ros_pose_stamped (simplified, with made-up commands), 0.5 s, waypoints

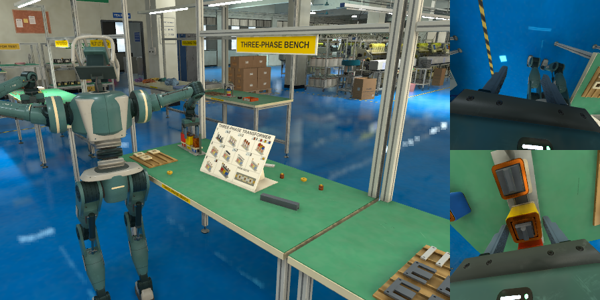R 248 -604 901, 1 0 -100, -2 100 0, 71. L 318 289 1124, 0 0 -100, 0 -100 0, 71. Base. Camera -1772 354 1506, 81 -49 -30, -52 -85 0
right_pose: {position: {x: 0.2475, y: -0.6043, z: 0.9006}, orientation: {x: -0.010, y: 1.000, z: -0.002, w: 0.005}}
right_gripper: {position: 0.0710}
left_pose: {position: {x: 0.3182, y: 0.2885, z: 1.1241}, orientation: {x: -1.000, y: 0.002, z: -0.001, w: 0.001}}
left_gripper: {position: 0.0710}
base: {forward: 0.0000, left: 0.0000, turn_left: 0.000}

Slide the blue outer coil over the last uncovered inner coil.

right_pose: {position: {x: 0.2309, y: -0.6570, z: 0.9495}, orientation: {x: 0.007, y: 1.000, z: -0.002, w: 0.003}}
right_gripper: {position: 0.0771}
left_pose: {position: {x: 0.3180, y: 0.2887, z: 1.1242}, orientation: {x: -1.000, y: 0.002, z: -0.001, w: 0.000}}
base: {forward: -0.0001, left: 0.0001, turn_left: 0.000}
